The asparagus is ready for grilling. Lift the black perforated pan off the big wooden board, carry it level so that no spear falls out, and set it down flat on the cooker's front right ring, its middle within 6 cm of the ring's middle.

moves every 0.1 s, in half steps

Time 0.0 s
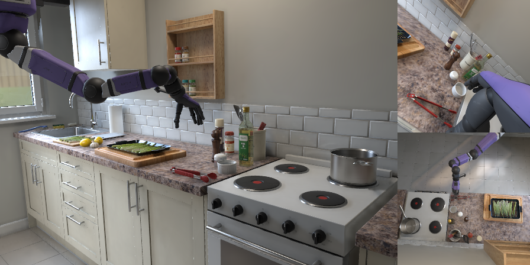C510 R489548596499600500570500572093t515490622i521603619m504605623r487605619l472601598e405510563

hold
B500495500
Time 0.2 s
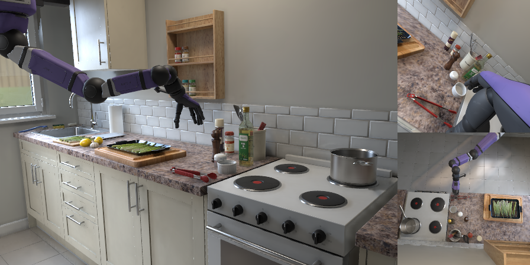C510 R489548596499600500570500572093t515490622i521603619m504605623r487605619l472601598e405510563

B500482500
B500466500
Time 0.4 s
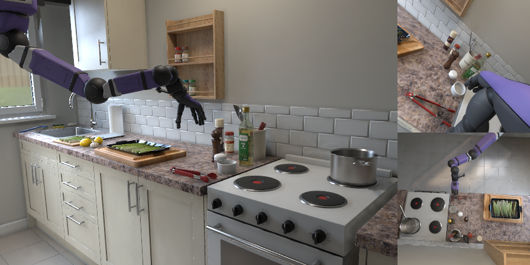C510 R492548593499600500570500572093t515490622i521603619m504605623r487605619l472601598e407510561

B500453500
B500447500
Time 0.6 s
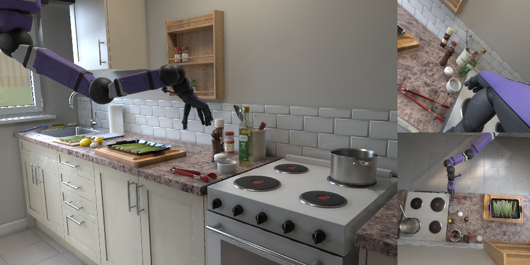C510 R499548586500600500570500572093t515490622i521603619m504605623r487605619l472601598e413510554

B500448500
B501457500
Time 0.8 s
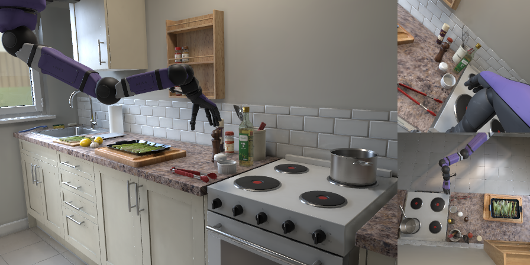C510 R507548578500600500570500572093t515490622i521603619m504605623r487605619l472601598e422510546

B501473500
hold
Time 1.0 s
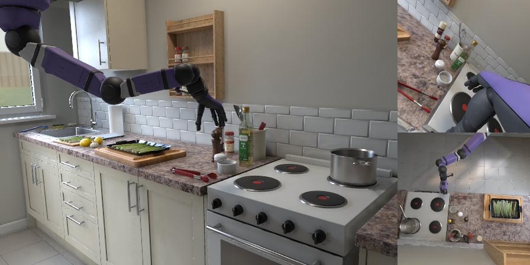C510 R511548575500600500570500572093t515490622i521603619m504605623r487605619l472601598e427510542

hold
hold
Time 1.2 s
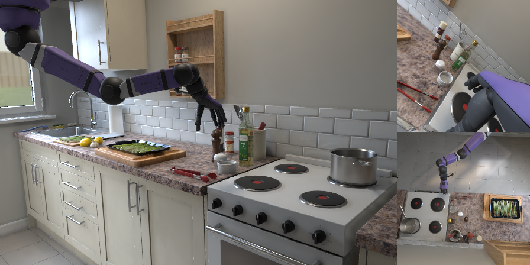C510 R510548576499600500570500572093t515490622i521603619m504605623r487605619l472601598e427510542

hold
hold
hold
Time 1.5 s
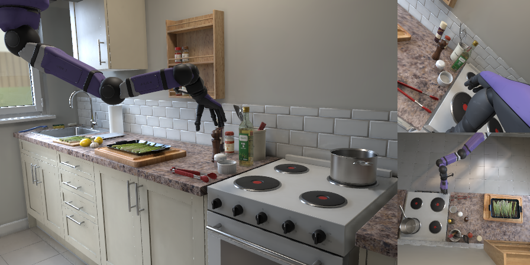C510 R510548576499600500570500572093t515490622i521603619m504605623r487605619l472601598e427510542

R495500507500500494500t500505500i500496501m500495500r500495500l500497502
R488502513501500489500
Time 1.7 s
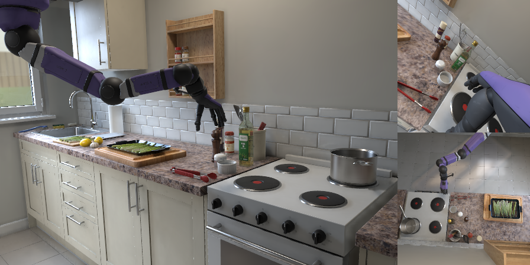C510 R510548576501600500570499572093t515492622i521602619m504604623r487604620l472601599e426511542

R474506525500498479500t500504500i500497501m500495500r500496500l500497502
R463504537502496469500t500504500m500495500r500496500l500497502
